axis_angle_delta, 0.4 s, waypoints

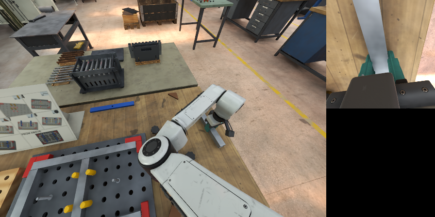R 710 -126 -11, 0 0 -100, 13 -99 0, 30. Base. Head -12 55. Camera 513 180 542, 56 -12 -82, -21 -98 0

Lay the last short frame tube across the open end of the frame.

position: -1.7 4.7 4.7; rotation: -0.09 -0.19 -0.98 0.8; gripper: 1.8
base: 0.0 0.0 0.0
head: 0.1 0.0
